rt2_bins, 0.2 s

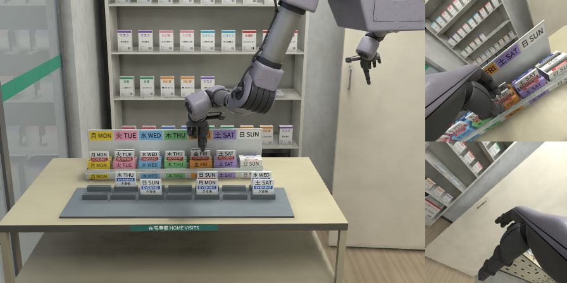R 768 -443 308, 25 -39 -89, 82 -40 41, 96, tips 15 -12 123, 26 105 124, 5 106 125, -16 106 122, -40 102 103. L 500 371 134, 10 -4 -99, -96 25 -11, 19, tips 15 -30 124, 22 -64 125, 5 -64 125, -11 -40 66, -27 -38 59. Base. Camera -1211 823 700, 92 -26 -30, -27 -96 0

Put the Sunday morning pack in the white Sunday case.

0 128 128 128 128 128 128 0 128 128 128 128 128 128 128 128 128 128 128 128 128 128 128 93 132 118 130 127 122 205 128 128 128 128 128 128 128 128 128 128 128 128 128 128 128 128 128 128
